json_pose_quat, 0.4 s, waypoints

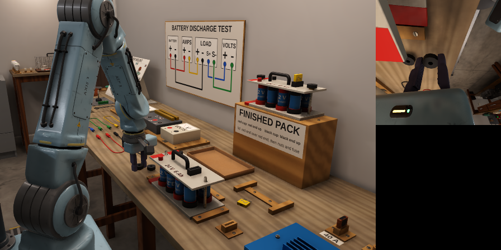R 339 234 40, 1 0 -100, -96 -29 -1, 27. Camera -21 -648 467, 51 81 -29, 85 -53 0
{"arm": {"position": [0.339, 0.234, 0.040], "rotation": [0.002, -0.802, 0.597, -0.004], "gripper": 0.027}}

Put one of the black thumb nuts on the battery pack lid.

{"arm": {"position": [0.366, 0.204, 0.119], "rotation": [0.004, -0.909, 0.416, -0.004], "gripper": 0.018}}
